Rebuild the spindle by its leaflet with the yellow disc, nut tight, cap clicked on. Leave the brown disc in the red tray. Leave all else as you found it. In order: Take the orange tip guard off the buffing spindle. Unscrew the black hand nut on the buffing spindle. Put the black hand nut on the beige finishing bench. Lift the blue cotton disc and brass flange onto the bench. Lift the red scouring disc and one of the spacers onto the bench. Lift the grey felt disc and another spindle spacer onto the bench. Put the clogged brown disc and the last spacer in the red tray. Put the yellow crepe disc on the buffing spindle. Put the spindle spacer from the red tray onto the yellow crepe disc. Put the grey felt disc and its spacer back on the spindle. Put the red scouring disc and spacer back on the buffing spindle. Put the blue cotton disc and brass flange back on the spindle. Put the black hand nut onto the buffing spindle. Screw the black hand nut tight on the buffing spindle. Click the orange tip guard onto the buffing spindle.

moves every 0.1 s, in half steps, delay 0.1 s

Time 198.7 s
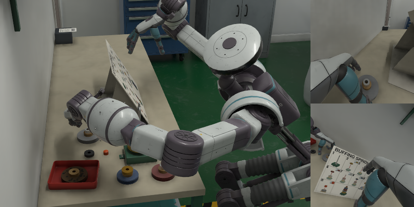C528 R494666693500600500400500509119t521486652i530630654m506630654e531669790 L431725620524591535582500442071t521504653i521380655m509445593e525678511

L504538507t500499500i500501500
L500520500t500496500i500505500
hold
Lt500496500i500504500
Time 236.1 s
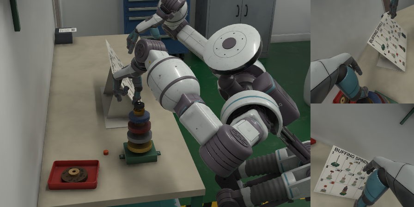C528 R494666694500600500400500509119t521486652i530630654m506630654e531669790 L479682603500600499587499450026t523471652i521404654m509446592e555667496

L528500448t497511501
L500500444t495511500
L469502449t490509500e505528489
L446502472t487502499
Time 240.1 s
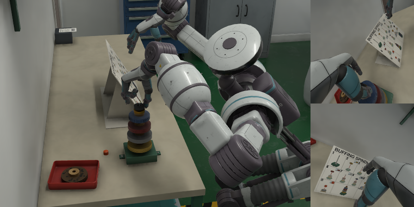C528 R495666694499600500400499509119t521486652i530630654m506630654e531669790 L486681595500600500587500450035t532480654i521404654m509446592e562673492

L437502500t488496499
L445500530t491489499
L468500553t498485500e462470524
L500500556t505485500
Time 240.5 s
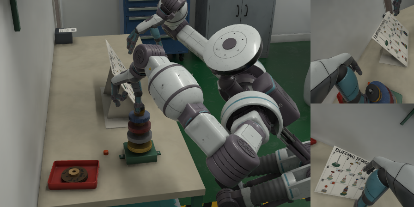C528 R494666693500600500400500509119t521486652i530630654m506630654e531669790 L476682593501600500587499450046t513491652i521404654m509446592e558671494

L530500546t509489501
L551500525t510497501
L560500495t509503501
L549500467t506507501
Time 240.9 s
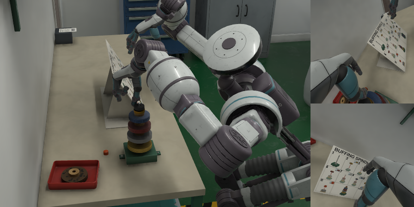C528 R494666694500600500400500509119t521486652i530630654m506630654e531669790 L479681603500600499586499449025t518471652i521404654m509446592e555667496

L528502448t502510501
L498502443t497511501
L471502450t491513501
L474502461t485511501
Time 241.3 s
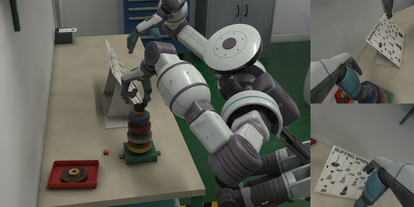C528 R494666694500600500400500509119t521486652i530630654m506630654e531669790 L485681596500600500587500450029t536474653i521404654m509446592e562673492

L513504477t481505500
L541502489t481496499
L535496500t491494499
L514490502t499494500
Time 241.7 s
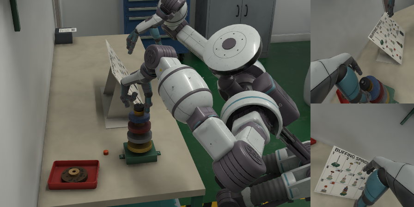C528 R494666693500600500400500509119t521486652i530630654m506630654e531669790 L487682591500600500587500451041t521486653i521404654m509446592e565676490

Lt502495501
L498500499
Lt502499500
hold
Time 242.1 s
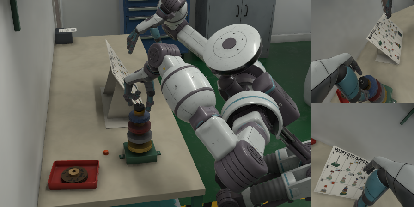C528 R494666694500600500400500509119t521486652i530630654m506630654e531669790 L489681591500600500587500450035t520481654i521404654m509446592e565676490

hold
hold
L498502499t500499500i500501501
L498504499t500495500i500504501
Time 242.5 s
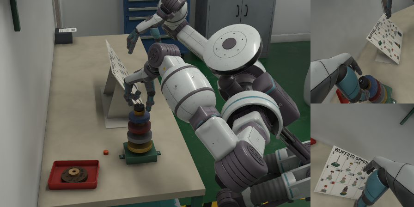C528 R494666693500600500400500509119t521486652i530630654m506630654e531669790 L489681591500600500587500450035t521480653i521404654m509446592e565676490

hold
Lt500496500i501506500
Lt500496500i501507500
Li501506500
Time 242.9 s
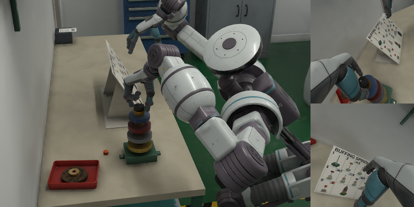C528 R494666693500600500400500509119t521486652i530630654m506630654e531669790 L489681591500600500587500450028t521476653i522409655m509446592e565676490

Lt500496500i501506500
Lt500496500i501506500
Lt500496500i500506500
Lt500496499i500506499
Lt501485496i502516495m500500497
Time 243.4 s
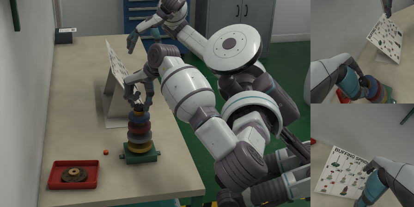C528 R494666694500600500400500509119t521486652i530630654m506630654e531669790 L489681591500600500587500450021t521472653i523415656m509446592e565676490

Lt502474493i504526491m500501496
Lt503471492i505528490
L501498498500504500500t503471492i505528491m500500496
L501498498500520500500m500500496
L500498500500538500500m500500496e492516498
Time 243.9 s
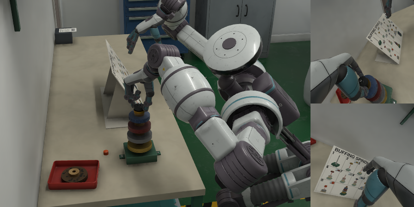C528 R494666694500600500400500509119t521486652i530630654m506630654e531669790 L489681591500600500586500449018t522470653i523417655m509446588e565676490

L500498500500556500500i504529490m500500496
L500498500500564500500
L500498500501568498500t498472492m500500496
L501498502501568498500
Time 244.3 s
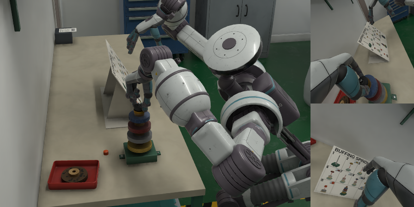C528 R494666693500600500400500509119t521486652i530630654m506630654e531669790 L488681591499600499564500424017t527469653i523417655m509446583e563679490

L500498500502564499500t495473492m500499497
L500498500501554498500
L500498500501534498500
Lt493473492m500499499
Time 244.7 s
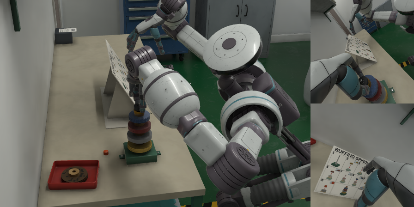C528 R494666693500600500400500509119t521486652i530630654m506630654e531669790 L489681591499600500527500404017t527469653i523417655m509445579e559678491

hold
hold
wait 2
Lt491473492i505530490
hold
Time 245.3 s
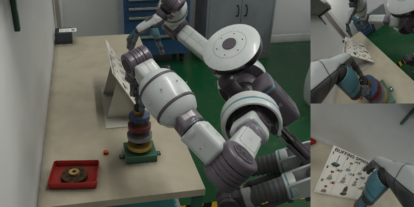C528 R494666693500600500400500509119t521486652i530630654m506630654e531669790 L489681591500600500522500402018t527469653i523417655m509444578e558677492

hold
L500496500t496486497i503515496
Lt501500500i500501500
L500494500i500499500
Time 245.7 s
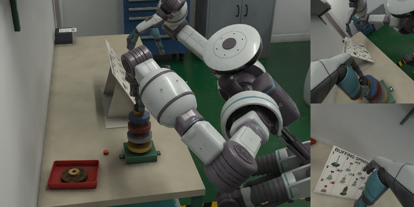C528 R494666693500600500400500509119t521486652i530630654m506630654e531669790 L489681591500600500522500402019t526470653i523417655m509444578e558677492

Lt501500500
L502496501t500500499i500500499
L500494500t500501500i500500499
L498480499t500504500i500496500m500500501
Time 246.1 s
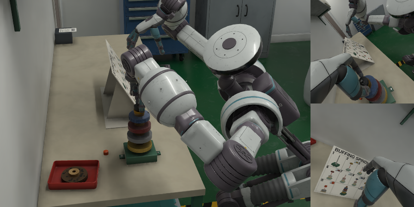C528 R494666693500600500400500509119t521486652i530630654m506630654e531669790 L489680591500600500521500402022t527472653i522414655m509444578e558677492

L492466500t497509500i499491500m500501506
L471462500t496509500i499489500m500502509e475480516
L444472500502498501500t496505500i499493500m500502509
L419502499t497501500m500500507
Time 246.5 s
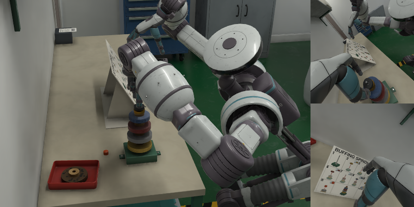C528 R494666693499600500400499509119t521486652i530630654m506630654e531669790 L485674591500600501521501402034t524480653i522405655m509446586e556674494

L411532499502498501500t498500500m500499505
L419566499502498501500m500499504
L433586501
L448600501501496502500
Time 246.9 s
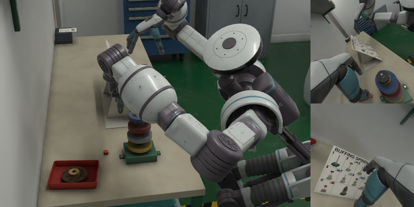C528 R494666694500600500400500509119t521486652i530630654m506630654e531669790 L468682591501600502522502403035t522481653i521403655m509446592e549672498

L456606502503496503500e492542491
L462608501
L463610499503498503500
L467608499503498503500
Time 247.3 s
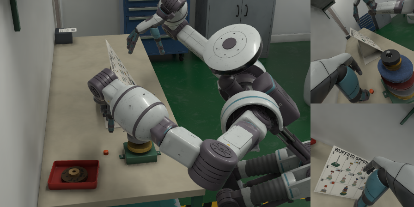C528 R494666693500600500400500509119t521486652i530630654m506630654e531669790 L459703592500600503524503403036t522481653i521403655m509446593e546679497

L470604497
L476582497502498501500
L482558497502498501500
L492530498
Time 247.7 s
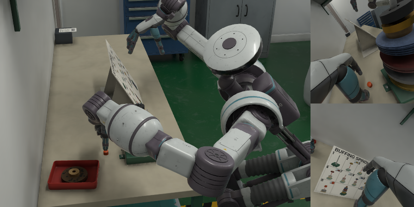C528 R494666693500600500400500509119t521486652i530630654m506630654e531669790 L454722591500600505525505403036t522481653i521403655m509446593e545684496

hold
hold
hold
hold
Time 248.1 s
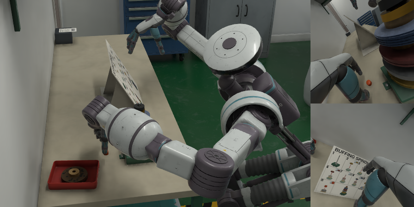C528 R494666693500600500400500509119t521486652i530630654m506630654e531669790 L453724591499600505526505403036t522481653i521403655m509446593e545685496

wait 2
L504510507t500496500i500504500
L507522512t500493500i501507500
L508536515t500490500i501510500
L505540510t500499500i500502500
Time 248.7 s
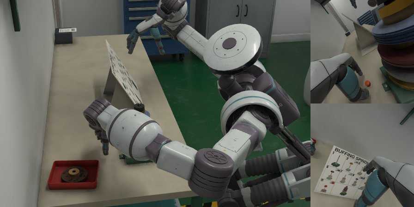C528 R494666693500600500400500509119t521486652i530630654m506630654e531669790 L454727592499600505526505403029t522476653i522408655m509446593e545686495

L503536505t500495499i501506499m500500499
L502526501t500499500i500502500m499500500
L500512500t500496500i501504500
L500506500t499497500i500503500m500500501
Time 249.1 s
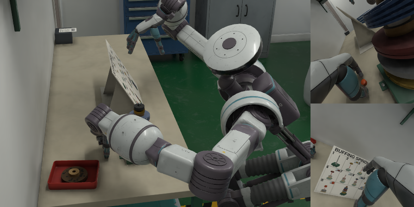C528 R494666693500600500400500509119t521486652i530630654m506630654e531669790 L454733593499600505526505404021t522471653i522414654m508446592e545687495

Lt500496500i500504500
Lt500496500i500504500
Lt500495500i500504500
Lt500495500i501504500
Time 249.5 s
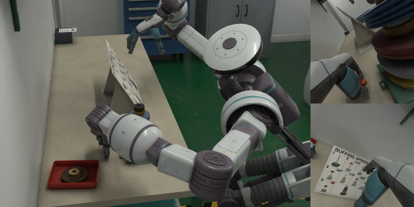C528 R494666693500600500400500509119t521486652i530630654m506630654e531669790 L455733593499600504526504403018t521470653i523418655m509446593e545687495

Lt500494500i501504500
Lt500494500i500504501
Lt500494499i500504500
Lt500493499i500505500
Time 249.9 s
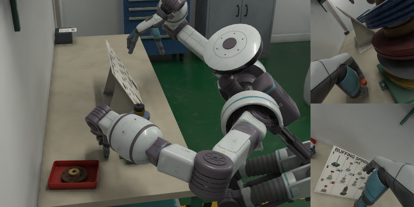C528 R494666693500600500400500509119t521486652i530630654m506630654e531669790 L455733593499600504526504403012t521467654i523422655m509446593e545687495

Li501506500
Lt500495500
Lt500497499i500503499m500500499
Lt501492498i501507497m500500497
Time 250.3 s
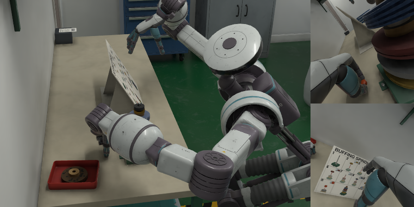C528 R494666693500600500400500509119t521486652i530630654m506630654e531669790 L455733593499600504526504403007t521464654i524427656m509446593e545687495

Lt501486496i502512495m500501496
Lt501485496i502512495m500500496
Li502512496m500500496
Lm500500496
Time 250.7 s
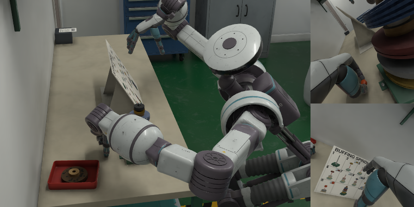C528 R494666693500600500400500509119t521486652i530630654m506630654e531669790 L455733593499600504526505403005t521463653i524428654m509446589e545687495

Lm500500496
Lm500500496
hold
Lm500500496
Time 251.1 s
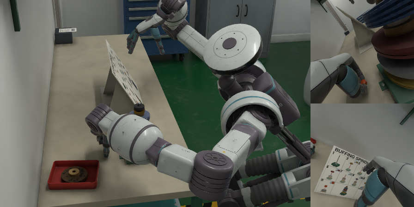C528 R494666693500600500400500509119t521486652i530630654m506630654e531669790 L455733593499600505526505403005t521462653i524428654m509446584e545687495

hold
hold
L500486500m500499498
L502462501502498501500e502500499
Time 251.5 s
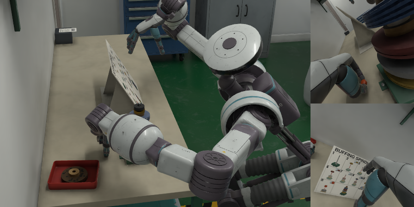C528 R494666693500600500400500509119t521486652i530630654m506630654e531669790 L455733593499600504526505403005t521462653i524428654m509446580e545687495

L508428500501494502500
L517406499500492500500
L525392499500492500500
L529392500500494500500
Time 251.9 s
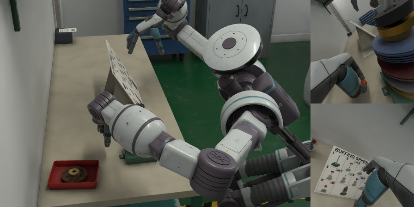C528 R494666693500600500400500509119t521486652i530630654m506630654e531669790 L457718593498600505530505405006t521462653i524428654m509444579e547685495

L534396497500494500500
L538398497500492500500
L543398496499492498500t503486497e513480500
L547400497499492498500
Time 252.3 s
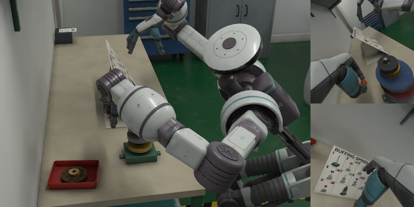C528 R494666693500600500400500509119t521486652i530630654m506630654e531669790 L464697593497600505534506406006t521462653i524428654m509444579e551679494

L551404496498494499500
L557408496500494500500
L572422496500494500500
L581444494501494498500
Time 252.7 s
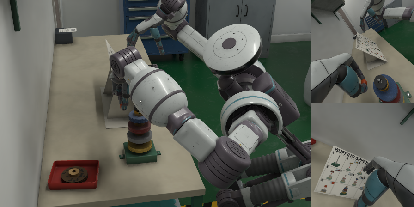C528 R494666694500600500400500509119t521486652i530630654m506630654e531669790 L475678592497600505539506408005t522462653i524427655m509444579e554675494

L573470494501494498500
L553490497
L527500500
hold
